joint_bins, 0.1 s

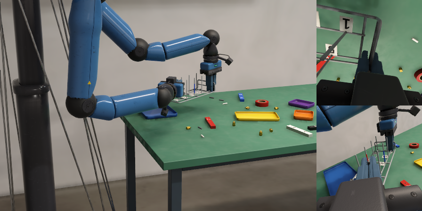R joints -20 -15 106 89 -35 -89, 454 55 173, 57 82 0, 82 -57 0, 5. L joints -4 36 67 -1 -101 124, 649 176 108, 4 2 -100, 87 50 4, 8. Torso joints 751. Base. Camera -146 -1696 612, 27 92 -28, 96 -28 0

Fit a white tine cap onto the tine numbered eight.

128 128 130 122 128 135 0 128 128 128 128 128 128 1 128 128 128 128
